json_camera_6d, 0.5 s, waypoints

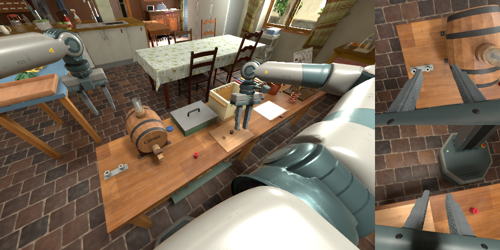R 266 10 626, 1 91 41, -97 11 -22, 34. L -378 -73 574, -1 68 73, 85 -38 36, 62. Base. Camera 729, 0 -69 -73
{"right": {"position": [0.266, 0.010, 0.626], "rotation": [0.245, 0.393, -0.886, -0.969, 0.112, -0.219], "gripper": 0.034}, "left": {"position": [-0.378, -0.073, 0.574], "rotation": [-0.525, -0.627, 0.576, 0.851, -0.381, 0.361], "gripper": 0.062}, "base": [0.000, 0.000, 0.000]}

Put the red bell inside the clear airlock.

{"right": {"position": [0.165, 0.075, 0.689], "rotation": [0.062, 0.218, -0.974, -0.998, -0.008, -0.066], "gripper": 0.034}, "left": {"position": [-0.409, -0.045, 0.572], "rotation": [-0.525, -0.624, 0.579, 0.851, -0.380, 0.362], "gripper": 0.062}, "base": [0.000, 0.000, 0.000]}
